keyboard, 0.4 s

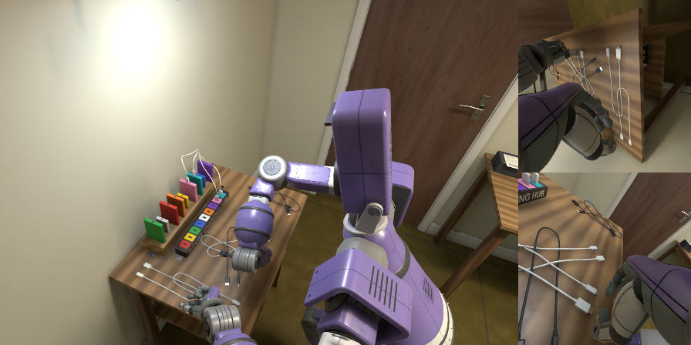R 72 1007 633, 1 100 3, 51 -3 86, 13, tips 17 27 106, 17 67 108, 7 44 74, -10 40 66. L -127 883 429, -83 48 28, -52 -49 -70, 19, tips 15 -30 124, 24 -64 125, 6 -64 125, -10 -40 66. Base. Camera 1049, 5 66 75, 100 -8 0

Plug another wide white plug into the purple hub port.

R> a4 f15 w3 L> x1
